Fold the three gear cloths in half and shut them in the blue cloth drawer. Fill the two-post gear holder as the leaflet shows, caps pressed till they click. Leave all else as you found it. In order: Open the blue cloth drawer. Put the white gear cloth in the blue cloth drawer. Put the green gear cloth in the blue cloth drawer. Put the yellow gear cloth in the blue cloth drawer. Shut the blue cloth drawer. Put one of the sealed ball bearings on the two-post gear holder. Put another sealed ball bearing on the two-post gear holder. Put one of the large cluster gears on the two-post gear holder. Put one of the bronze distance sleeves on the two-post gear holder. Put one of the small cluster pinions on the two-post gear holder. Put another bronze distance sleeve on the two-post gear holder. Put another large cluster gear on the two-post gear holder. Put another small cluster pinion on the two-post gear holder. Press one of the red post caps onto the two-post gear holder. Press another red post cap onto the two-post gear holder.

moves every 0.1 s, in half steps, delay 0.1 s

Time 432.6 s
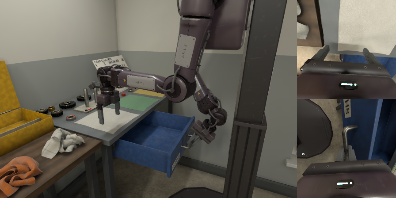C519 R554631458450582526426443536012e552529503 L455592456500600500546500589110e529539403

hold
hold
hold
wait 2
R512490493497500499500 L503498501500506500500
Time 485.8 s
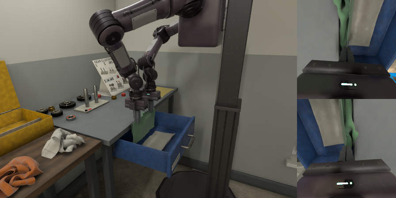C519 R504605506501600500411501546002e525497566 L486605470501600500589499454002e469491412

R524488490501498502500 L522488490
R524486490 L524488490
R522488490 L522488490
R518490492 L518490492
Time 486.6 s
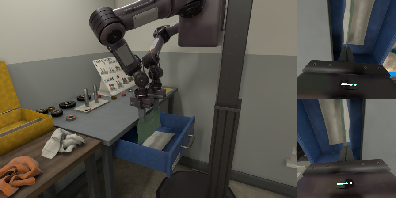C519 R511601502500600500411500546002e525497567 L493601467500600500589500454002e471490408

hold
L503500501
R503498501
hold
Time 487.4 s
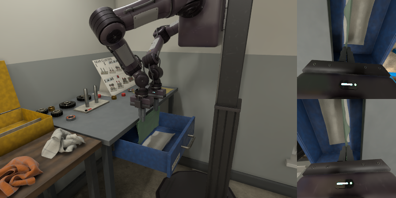C519 R511601502500600500411500546002e525497567 L493601467500600500589500453002e471490408

hold
hold
hold
hold
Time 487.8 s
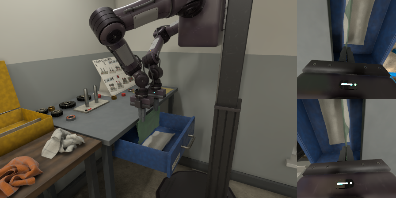C519 R511601502500600500411500546002e525497567 L493601467500600500589500453002e471490408

hold
hold
hold
hold
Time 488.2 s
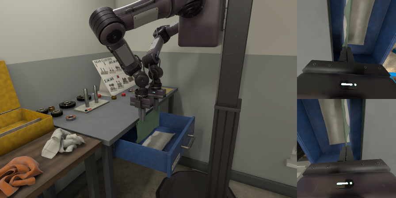C519 R511601502500600500411500546002e525497567 L493601467500600500589500453002e471490408

hold
R499502503 L499502503
R493506505 L493506505
R488510507 L488510507
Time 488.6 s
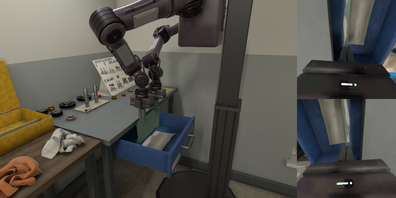C519 R511601503500600500411500546002e525497567 L493601467500600500589500453002e471490408

R485514511 L484512509498498501500
R483516512 L483516512
R484518509e498500494 L487518510
R497518503e497502493 L497520503
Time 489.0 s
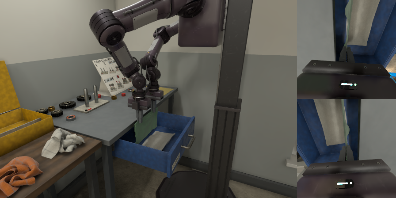C519 R507604504500600500411500546002e525498566 L489604469500600499589500454002e470491411

R507520497 L509520496e499506509
R518522492 L518522490
R524522490 L522522490
R526522489 L524522490
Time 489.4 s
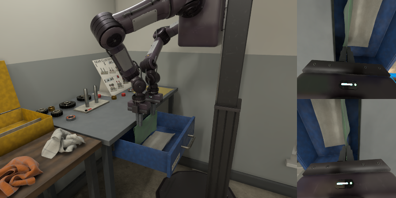C519 R508609504500600500411500546002e525500564 L490609468500600499589500454002e470493412

R524522490 L524520490
R522522490 L524520490
R524522490 L524522490
R524522490 L524522490
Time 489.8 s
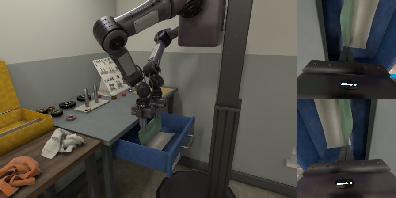C519 R513614501500600500411500546002e527503562 L495614466500600499589500454002e472496412

R524520490 L524522490
R524520490 L523522488
R524522490 L523522488
R524522490 L524520490
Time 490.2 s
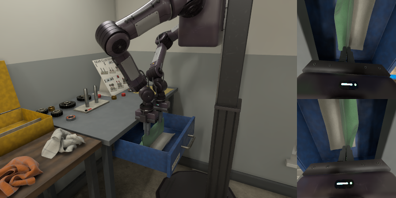C519 R518619499500600500411500546002e528507560 L499620463500600499589500454002e473500412

R524522490 L524522490
R524522490 L524522490
R524522490 L524522490e503512507
R524522490 L524520490e503512507
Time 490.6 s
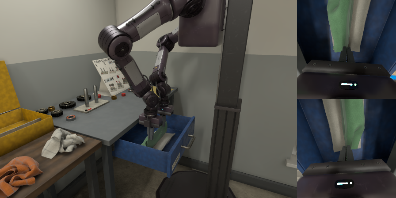C519 R522625497500600500411500546002e530511557 L504625461500600499589500454002e475503413

R524522490e520524496 L523520488e505512507
R524522490e522526495 L524522490
R524522490 L524522490
R524522490 L521522489
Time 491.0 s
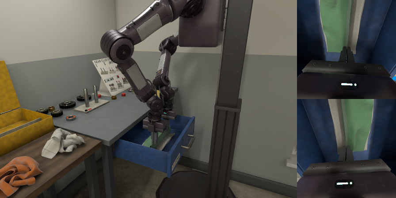C519 R527630494500600500411500546002e534516555 L509630459500600499589500454002e476506414

R523520488e518518490 L523522488e515516496
R518518492e522520495 L522518490e519516489
R517516495e519516498 L517514493e516514491
R514512496e512510497 L511510495500500500500e509508496
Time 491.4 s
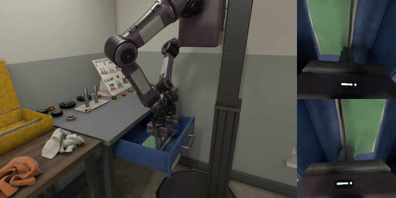C519 R532635492500600500411500546002e538520553 L514635456500600499589500454002e480510413

R509508496 L508506499
L506502499
hold
L502500499
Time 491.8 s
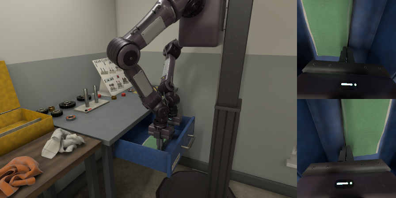C519 R534637491500600500411500546002e540522552 L515636455500600499589500454002e481511413

hold
R503498501500500500516 L503498501500500500516
hold
hold
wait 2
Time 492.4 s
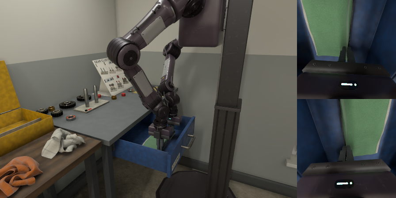C519 R534636491500600500411500546002e540522552 L515637455500600500589500454012e481511413

hold
hold
hold
R508492499 L507492497
R513484494 L513484494
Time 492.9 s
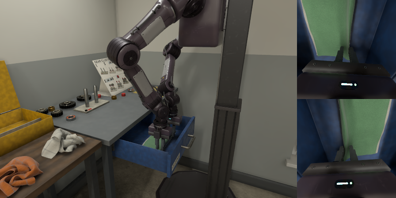C519 R534636491500600500411500546018e540522552 L515636455500600500589500454018e481511413

R518474492 L518474492
R520466491 L520464491
R515456494 L515454494
R506448498 L506448498
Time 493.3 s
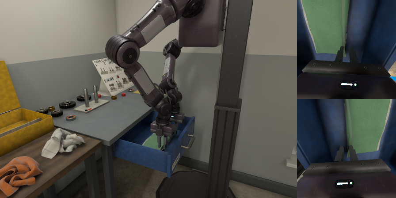C519 R537631489500600500411500546018e540521554 L518631454500600500589500454018e481509410

R501444502e487484521 L501446502
R496446506499500498500e486482519 L495446504
R488448507e489482520 L490446507
R485448511e488482518 L484448509500500500500
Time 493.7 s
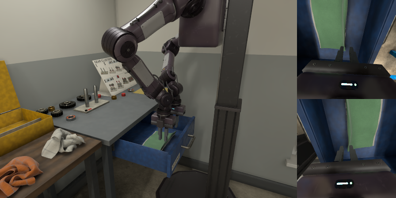C519 R537619489500600500411500546018e538518559 L519619454500600500589500454018e479503404

R483448512e487480516 L482450510e489470490
R481450511e487480514 L481448512
R481450511e487480514 L481448512
R483450512e488480514 L481450511
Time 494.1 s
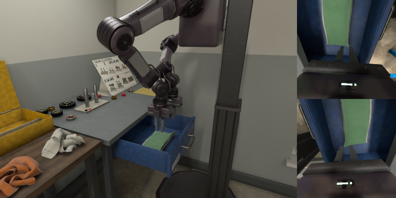C519 R533608491500600499411501546018e535514563 L514608456500600500589500454018e477496401

R485456511e488480512 L484458509
R488466507e481474506 L488466507
R492474506e477472503 L492474506
R495482504e481476502 L495482504
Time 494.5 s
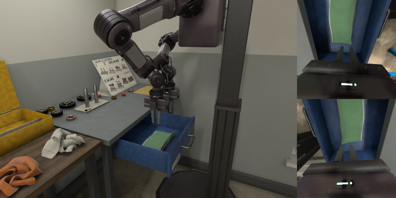C519 R529598494500600500411501546018e532509565 L510598458500600500589500454018e476492399

Re491488499 L499490503
R503496501
hold
hold
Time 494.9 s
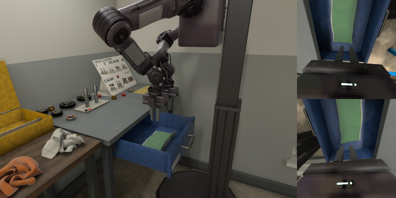C519 R528596494501600500411501546018e530506565 L509596458500600500589500454018e476491399

hold
hold
R496500515 L499498518
R491498534500500500504 L492498538500500500504
R484498555 L486498558
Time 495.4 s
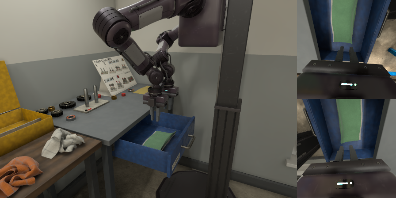C519 R527596495501600500411501546018e530506566 L509596459500600500589500454018e475491400

R480498570499502503508 L483496573500500500508
R478498581 L480496585
R477496588500500500511 L476496591500500500503
R476496591 L476496595e482514590
